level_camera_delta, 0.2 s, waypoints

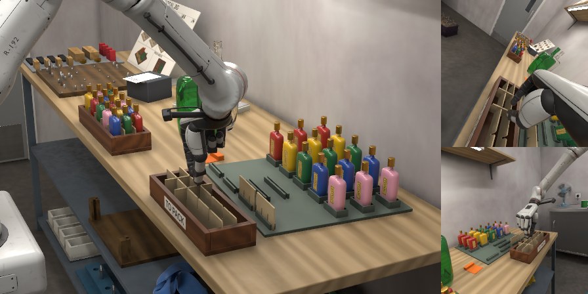R -54 642 1548, -1 100 9, -28 -9 96, 5, tips 21 48 176, 22 84 178, 9 64 93, -15 59 83, -32 59 76. Base. Camera 742, 0 35 94, 100 0 0

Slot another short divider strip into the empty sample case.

R517475511500519500501t500500500i500501500m500499507r500499504l501498505 B500500500
